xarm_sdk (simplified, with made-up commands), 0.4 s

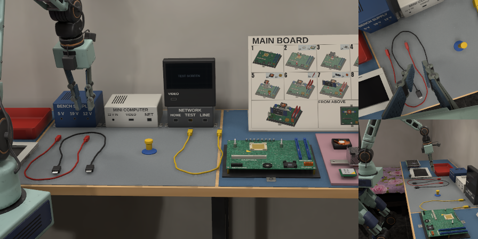R 530 37 152, 21 2 -98, 12 -99 1, 24. Camera -881 -756 682, 88 32 -35, 33 -94 -4
arm.set_servo_cartesian([529.8, 36.8, 151.9, 179.6, -12.1, 7.2])
arm.set_gripper_position(146)

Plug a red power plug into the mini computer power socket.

arm.set_servo_cartesian([580.4, 72.4, 92.6, 179.7, -18.7, 10.5])
